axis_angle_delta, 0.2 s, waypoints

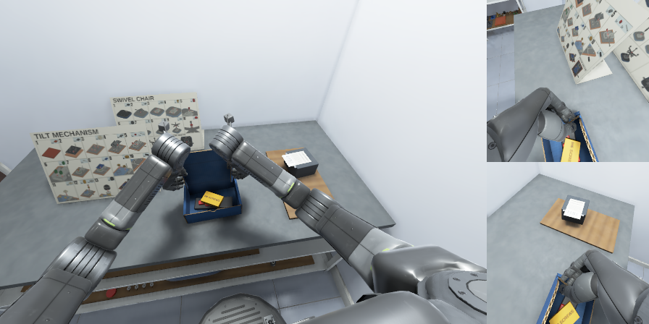R 541 -96 934, 42 36 -84, -3 -92 -40, 5, tips 16 34 125, 21 54 126, 3 53 127, -13 49 122, -27 51 109. L 546 96 933, 40 -38 -83, -2 -91 41, 4, tips 15 -34 125, 21 -52 126, 4 -54 125, -12 -52 122, -27 -50 110. Base. Head -14 45. Camera 76 -20 1442, 68 -17 -71, -24 -97 0

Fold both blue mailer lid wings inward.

right position: -0.2 -0.2 1.3; rotation: -0.09 0.13 0.99 6.8; gripper: 0.9; thumb: 0.0 -0.4 0.0; index: -0.1 0.4 0.0; middle: 0.0 0.5 0.0; ring: 0.0 0.5 0.0; little: 0.0 0.5 0.0
left position: -0.3 0.3 1.3; rotation: 0.12 0.16 -0.98 6.3; gripper: 0.9; thumb: 0.0 0.3 0.0; index: 0.0 -0.5 0.1; middle: 0.0 -0.5 0.0; ring: 0.0 -0.5 0.0; little: -0.1 -0.5 0.0
base: 0.0 0.0 0.0
